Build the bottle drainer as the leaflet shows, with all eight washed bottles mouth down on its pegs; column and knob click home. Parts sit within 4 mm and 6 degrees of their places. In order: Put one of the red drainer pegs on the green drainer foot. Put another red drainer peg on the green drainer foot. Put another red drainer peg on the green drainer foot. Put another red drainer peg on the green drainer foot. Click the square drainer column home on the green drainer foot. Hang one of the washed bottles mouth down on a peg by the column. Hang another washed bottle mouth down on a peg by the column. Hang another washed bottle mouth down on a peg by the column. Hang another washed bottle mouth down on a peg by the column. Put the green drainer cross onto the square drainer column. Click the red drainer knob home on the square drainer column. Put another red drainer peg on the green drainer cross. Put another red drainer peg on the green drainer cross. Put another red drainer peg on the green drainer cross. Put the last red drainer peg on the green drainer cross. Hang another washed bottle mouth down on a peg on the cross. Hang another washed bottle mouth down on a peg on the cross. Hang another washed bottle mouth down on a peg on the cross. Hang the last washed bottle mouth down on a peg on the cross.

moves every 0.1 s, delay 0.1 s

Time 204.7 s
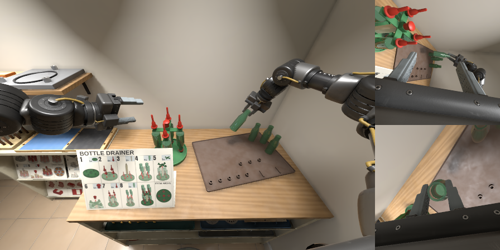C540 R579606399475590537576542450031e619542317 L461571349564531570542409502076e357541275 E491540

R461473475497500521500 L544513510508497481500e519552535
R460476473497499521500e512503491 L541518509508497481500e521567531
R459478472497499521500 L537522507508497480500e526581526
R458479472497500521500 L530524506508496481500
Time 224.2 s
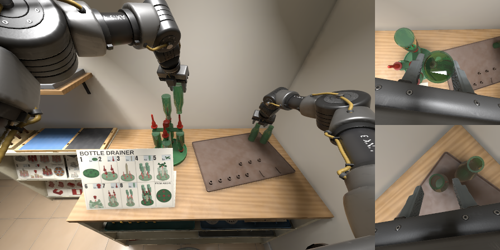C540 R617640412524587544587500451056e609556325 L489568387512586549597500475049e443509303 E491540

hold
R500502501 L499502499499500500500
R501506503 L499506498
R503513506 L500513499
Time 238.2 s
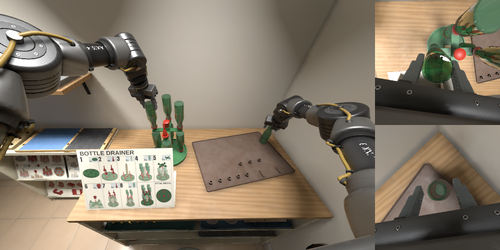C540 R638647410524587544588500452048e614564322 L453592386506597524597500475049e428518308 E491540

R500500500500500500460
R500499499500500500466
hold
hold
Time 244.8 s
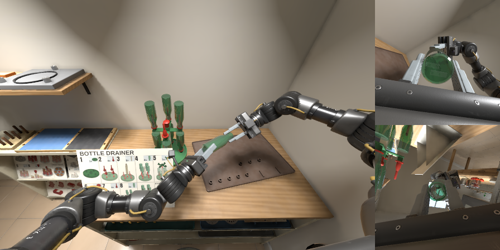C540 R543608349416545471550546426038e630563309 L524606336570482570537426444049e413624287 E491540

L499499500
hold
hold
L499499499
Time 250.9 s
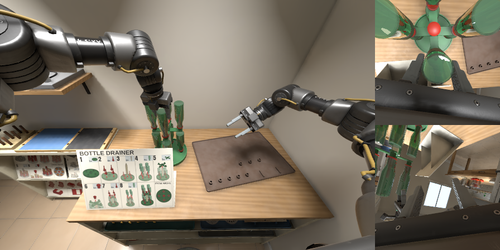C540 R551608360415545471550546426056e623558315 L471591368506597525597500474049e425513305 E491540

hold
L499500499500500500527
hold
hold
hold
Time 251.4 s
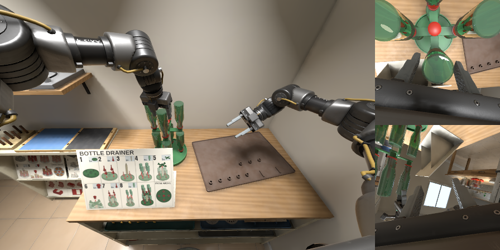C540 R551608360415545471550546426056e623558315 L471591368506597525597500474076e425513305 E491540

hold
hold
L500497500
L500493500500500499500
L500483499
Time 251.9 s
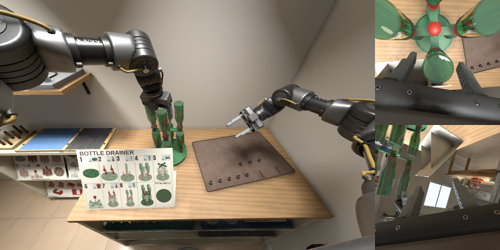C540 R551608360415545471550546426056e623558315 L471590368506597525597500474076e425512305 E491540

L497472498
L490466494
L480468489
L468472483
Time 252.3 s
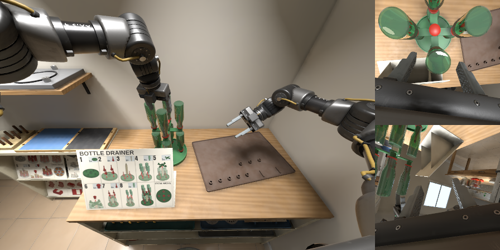C540 R551608360415545471550546426056e623558315 L468579366507596525597500474076e421505300 E491540

L456478477
L450483474
L447484472
L451485473e458489471
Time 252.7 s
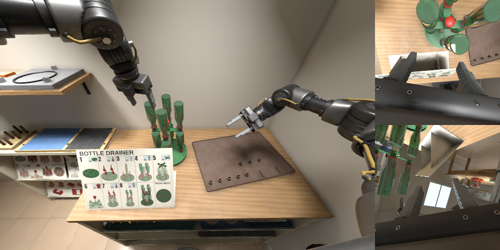C540 R551608360415545471550546426056e624558315 L448570356507596526597499474076e403500290 E491540

L454485475
L464489480
L475492486
L487496493
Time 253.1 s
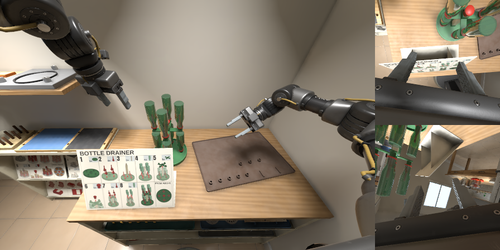C540 R551608360415545471550546426056e624558315 L433565348507596526597499474076e390498280 E491540

L495499498
hold
hold
hold
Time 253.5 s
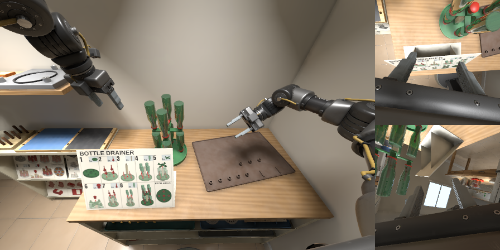C540 R551608360415545471550546426056e623558315 L431565347507596525597499474076e389498279 E491540

hold
hold
hold
hold
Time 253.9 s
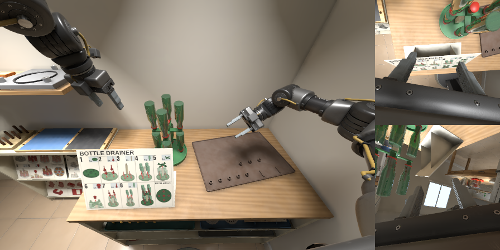C540 R551608360415545471550546426056e624558315 L431565347507597525597499474076e389498279 E491540

hold
hold
hold
hold
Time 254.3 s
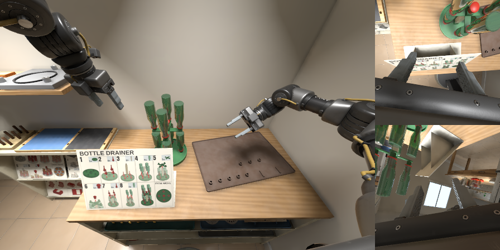C540 R551608360415545471550546426056e623558315 L431565347507597525597499474076e389498279 E491540

hold
hold
hold
hold
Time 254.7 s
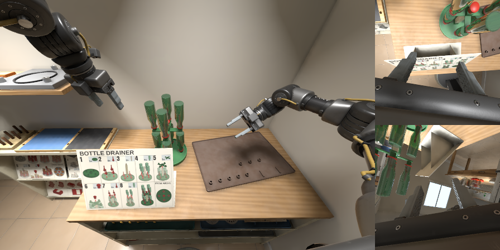C540 R551608360415545471550546426056e623558315 L431565347507597525597499474076e389498279 E491540

done
